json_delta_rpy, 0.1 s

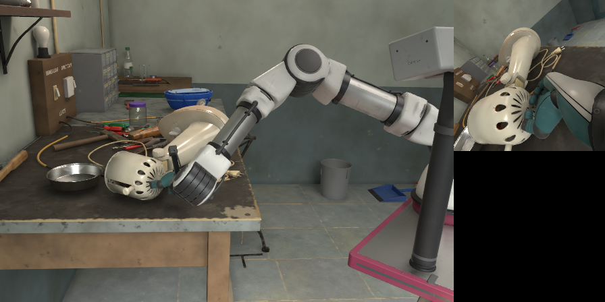R 859 355 51, 91 19 -37, 14 -98 -16, 6, tips 17 32 107, 18 61 108, 7 44 70, -10 40 65. Camera 87 989 457, 62 -73 -30, -76 -65 3

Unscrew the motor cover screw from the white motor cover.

{"arm": {"position": {"x": -0.2, "y": -0.4, "z": -0.5}, "rotation": {"roll": 0.4, "pitch": 0.0, "yaw": 0.0}, "thumb": {"thumb_x": 0.2, "thumb_y": 1.4, "thumb_z": -0.5}}}
